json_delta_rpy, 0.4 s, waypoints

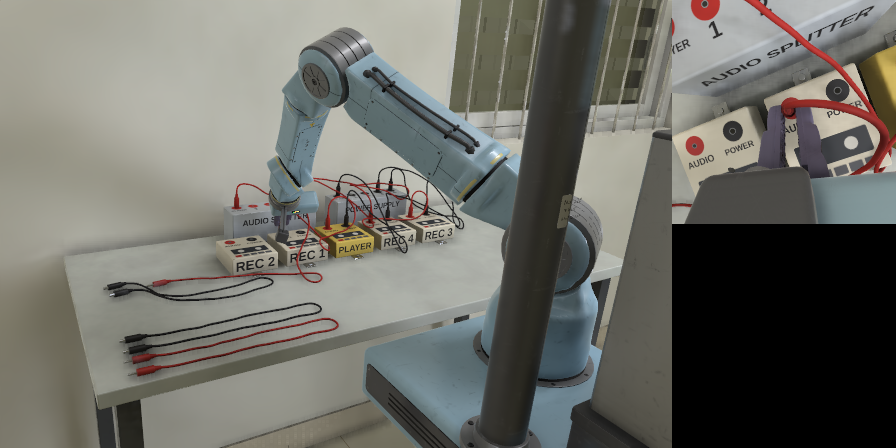R 725 100 80, 61 -16 -77, -22 -98 3, 10. Base. Camera -408 621 519, 81 -48 -33, -50 -87 5

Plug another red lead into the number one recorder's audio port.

{"arm": {"position": {"x": 0.3, "y": 0.1, "z": -10.1}, "grip": 0.00}, "base": {"forward": 0.0, "left": -0.2, "turn_left": 0.0}}
